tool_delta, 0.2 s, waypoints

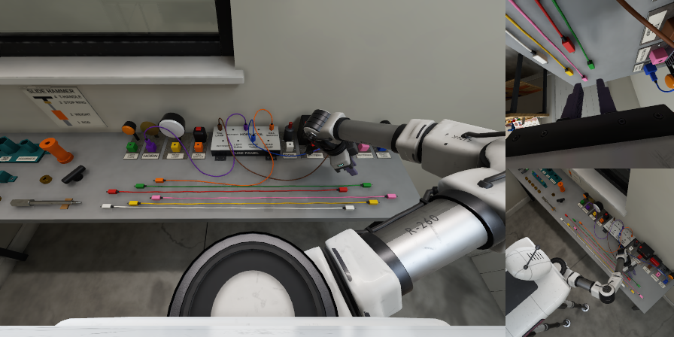R 322 546 385, 66 74 -9, 13 0 99, 24. Base. Head 0 55. Camera 1450, 0 82 57, 100 0 0

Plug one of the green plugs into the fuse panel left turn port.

R504493536492481491500 B500500500 E499500
